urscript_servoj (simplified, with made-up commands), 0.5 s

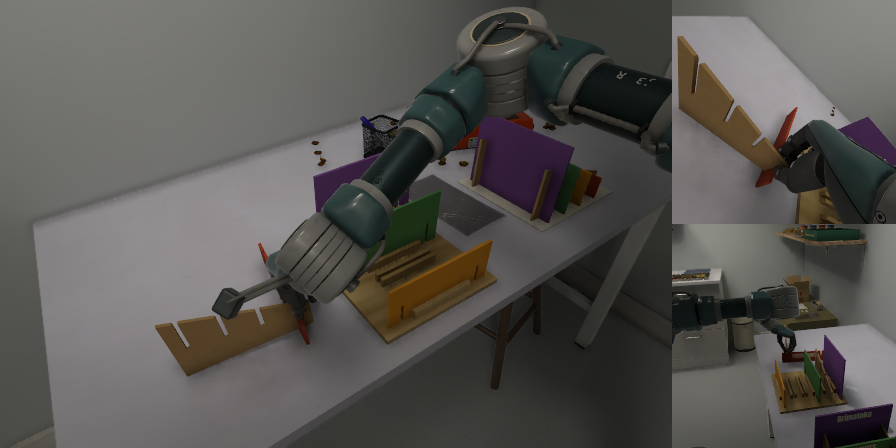R joints 94 35 -115 108 -131 88 -65, 551 -144 66, -1 -11 -99, 81 -58 6, 2, tips 16 38 124, 22 55 126, 4 55 126, -13 48 122, -28 51 109. Torso joints 621. Base. Camera 293 201 544, 37 -70 -61, -89 -45 -4
servoj([1.6374, 0.6147, -2.0116, 1.8763, -2.2809, 1.5286, -1.1385])
rq_move(249)
set_thumb([0.016, 0.038, 0.124])
set_index([0.022, 0.055, 0.126])
set_middle([0.004, 0.055, 0.126])
set_ring([-0.013, 0.048, 0.122])
set_little([-0.028, 0.051, 0.109])
set_torso([0.621])
set_base([0.000, 0.000, 0.0000])

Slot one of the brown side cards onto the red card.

servoj([1.6371, 0.6153, -2.0127, 1.8764, -2.2818, 1.5276, -1.1379])
rq_move(213)
set_thumb([0.015, 0.030, 0.124])
set_index([0.022, 0.062, 0.126])
set_middle([0.004, 0.061, 0.125])
set_ring([-0.013, 0.061, 0.122])
set_little([-0.029, 0.062, 0.109])
set_base([0.000, 0.000, 0.0001])
